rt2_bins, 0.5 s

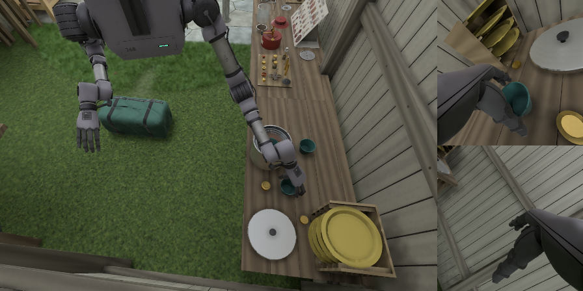R 284 -303 1094, 52 -19 -83, 84 26 47, 96, tips 15 -12 123, 26 105 124, 5 106 125, -16 106 122, -40 102 103. L 540 529 884, 0 0 -100, -86 -50 0, 96, tips 15 11 123, 26 -104 125, 5 -104 125, -11 -40 66, -27 -38 60. Base. Camera 838 154 1867, -50 7 -86, 16 99 -2

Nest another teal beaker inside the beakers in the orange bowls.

0 128 128 128 128 128 128 0 128 128 128 128 128 128 128 128 128 128 128 128 128 128 128 128 128 125 128 128 128 20 128 122 129 128 133 128 128 132 128 128 128 128 128 128 128 128 128 128
